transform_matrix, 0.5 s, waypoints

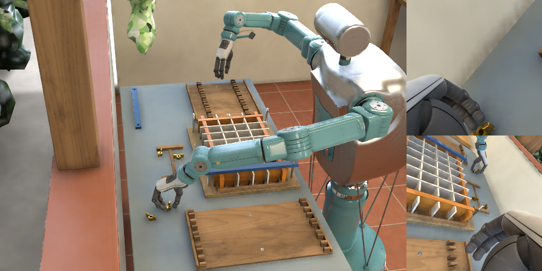R 466 -352 968, 0 0 -100, 64 77 0, 37, tips 16 21 125, 23 73 126, 7 72 126. L 766 245 819, 0 0 -100, -98 19 0, 23, tips 15 -27 125, 23 -65 126, 6 -64 126. Base. Camera 885 1473 1933, -15 -81 -56, -99 17 2
right matrix: -0.768 0.641 0.002 0.466 0.641 0.768 0.001 -0.352 -0.001 0.002 -1.000 0.968; gripper: 0.037; thumb: 0.016 0.021 0.125; index: 0.023 0.073 0.126; middle: 0.007 0.072 0.126
left matrix: -0.190 -0.982 0.002 0.766 -0.982 0.190 -0.003 0.245 0.002 -0.002 -1.000 0.819; gripper: 0.023; thumb: 0.015 -0.027 0.125; index: 0.023 -0.065 0.126; middle: 0.006 -0.064 0.126
base: 0.000 0.000 0.000

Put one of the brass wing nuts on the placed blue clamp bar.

right gripper: 0.036; middle: 0.007 0.073 0.125
left matrix: -0.191 -0.982 0.002 0.766 -0.982 0.191 -0.003 0.245 0.002 -0.003 -1.000 0.814; gripper: 0.000; thumb: 0.015 -0.036 0.125; index: 0.023 -0.054 0.126; middle: 0.006 -0.055 0.126
